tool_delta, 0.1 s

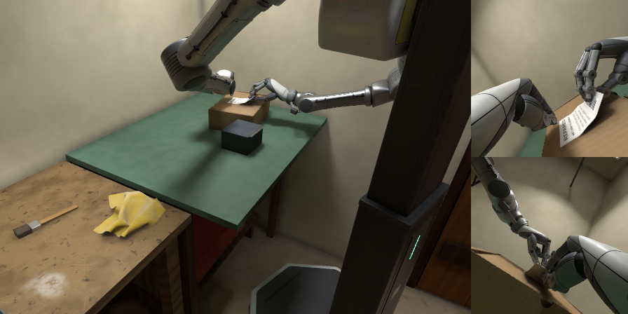R 82 436 1263, -81 50 31, -46 -87 18, 0, tips 17 43 133, 25 54 135, 8 54 135, -11 51 130. L -6 428 1296, 22 79 57, -28 61 -74, 0, tips 18 -46 135, 18 -55 136, 7 -48 71, -11 -45 63. Base. Camera 1350, 1 50 87, 100 -3 0

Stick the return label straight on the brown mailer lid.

R500500500t494516494i498491496m499492496r500500500 L502501500t503477490i505524489m500500500r500500500 B500500500
